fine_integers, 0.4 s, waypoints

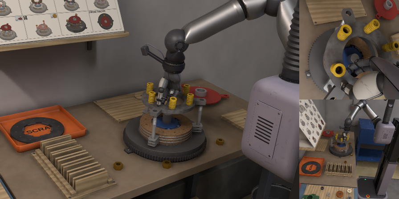R 449 50 158, -14 54 -83, 31 -77 -56, 15, tips 15 37 99, 21 66 105, 5 63 106, -8 37 47. Base. Camera -393 772 676, 71 -57 -41, -60 -80 8
44878,4970,15824,-25019,-4626,596,1460,1531,3728,9886,2124,6566,10550,468,6331,10639,-848,3661,4713,0,0,0

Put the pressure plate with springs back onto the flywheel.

44842,4785,16254,-25360,-4725,453,0,2098,5679,8823,1786,4097,9848,383,3900,9393,-844,3606,4722,2,6,1
